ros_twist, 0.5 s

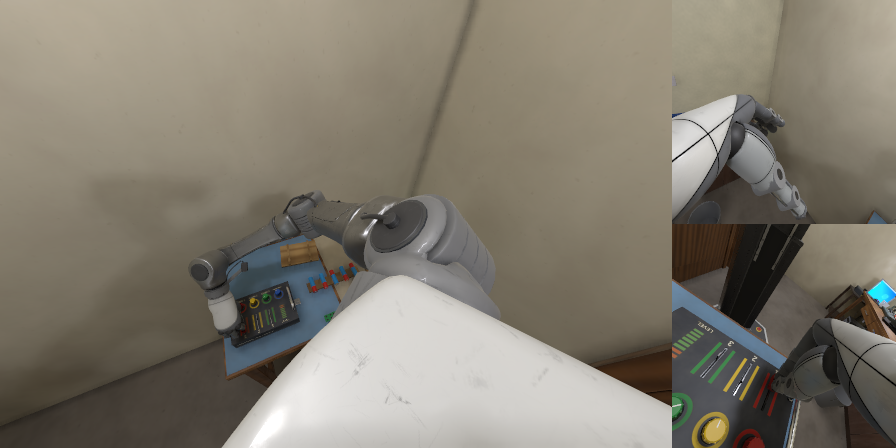R 478 -108 74, 0 0 -100, -82 57 0, 0, tips 17 42 135, 18 54 135, 7 47 77, -11 44 68. L 280 418 756, 50 -55 -67, -80 -60 -11, 104, tips 9 10 133, 25 -112 135, 6 -113 135, -11 -113 131. Base. Head -58 47. Camera 96 -65 822, 36 -57 -74, -84 -54 0

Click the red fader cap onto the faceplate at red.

right_twist: {linear: {x: -0.001, y: -0.001, z: -0.025}, angular: {x: 0.00, y: 0.00, z: 0.00}}
right_gripper: {position: 0.000}
right_thumb: {thumb_x: 0.002, thumb_y: 0.026, thumb_z: -0.007}
right_index: {index_x: 0.004, index_y: -0.028, index_z: -0.009}
right_middle: {middle_x: 0.000, middle_y: 0.000, middle_z: -0.005}
right_ring: {ring_x: 0.000, ring_y: -0.002, ring_z: -0.004}
left_twist: {linear: {x: -0.001, y: 0.000, z: 0.000}, angular: {x: 0.00, y: 0.00, z: 0.00}}
left_gripper: {position: 0.104}
left_thumb: {thumb_x: 0.000, thumb_y: 0.000, thumb_z: 0.000}
left_index: {index_x: 0.000, index_y: 0.000, index_z: 0.000}
left_middle: {middle_x: 0.000, middle_y: 0.000, middle_z: 0.000}
left_ring: {ring_x: 0.000, ring_y: 0.000, ring_z: 0.000}
cmd_vel: {linear: {x: 0.000, y: 0.000}, angular: {z: 0.000}}
head: {pan: 0.00, tilt: 0.00}
